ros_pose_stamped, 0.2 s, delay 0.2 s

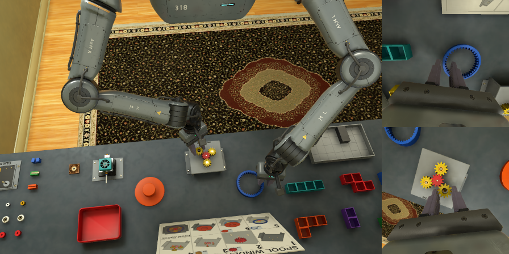R 333 -36 890, 28 16 -95, 50 -87 0, 32. L 479 207 852, 9 -2 -100, -19 -98 0, 24. Base. Camera 768 -125 1942, -45 6 -89, 10 99 1
right_pose: {position: {x: 0.3329, y: -0.0361, z: 0.8904}, orientation: {x: -0.953, y: -0.256, z: -0.157, w: 0.043}}
right_gripper: {position: 0.0317}
left_pose: {position: {x: 0.4789, y: 0.2074, z: 0.8518}, orientation: {x: 0.995, y: -0.094, z: 0.044, w: 0.004}}
left_gripper: {position: 0.0237}
base: {forward: 0.0000, left: 0.0000, turn_left: 0.000}

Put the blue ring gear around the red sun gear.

right_pose: {position: {x: 0.3320, y: -0.0355, z: 0.8862}, orientation: {x: -0.953, y: -0.255, z: -0.158, w: 0.044}}
right_gripper: {position: 0.0217}
left_pose: {position: {x: 0.4787, y: 0.2074, z: 0.8517}, orientation: {x: 0.995, y: -0.094, z: 0.044, w: 0.004}}
